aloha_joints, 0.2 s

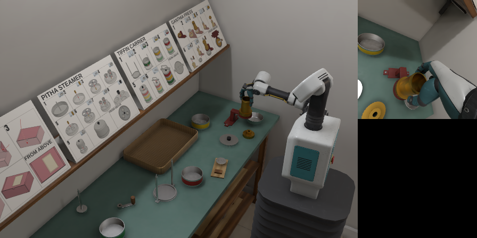R joints 7 67 90 43 -67 40, 450 -626 178, -1 -1 -100, 80 -59 -1, 67, tips 15 6 124, 24 87 125, 6 88 125, -10 40 66, -21 39 60. Torso joints 369. Base. Camera -123 1372 1457, 38 -73 -57, -89 -46 0
[0.122, 1.168, 1.572, 0.758, -1.166, 0.697, 0.70, 0.015, 0.006, 0.124, 0.024, 0.087, 0.125, 0.006, 0.088, 0.125, -0.010, 0.040, 0.066, -0.021, 0.039, 0.060, 0.369, 0.000, 0.000, 0.000]

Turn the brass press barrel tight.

[0.065, 1.288, 1.509, 1.113, -0.974, 0.293, 0.70, 0.015, 0.006, 0.124, 0.024, 0.087, 0.125, 0.006, 0.088, 0.125, -0.010, 0.040, 0.066, -0.021, 0.039, 0.060, 0.369, 0.000, 0.000, 0.000]
